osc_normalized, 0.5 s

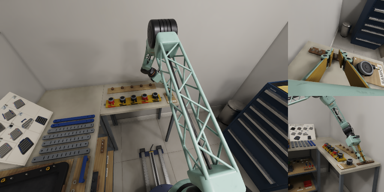R 985 -214 49, 11 -70 -71, -99 -16 1, 23. Base. Camera 62 196 780, 72 -13 -68, -17 -99 0

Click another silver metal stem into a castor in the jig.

[0.004, 0.000, -0.018, -0.004, 0.002, -0.002, 1.00, 0.000, 0.000, 0.000]
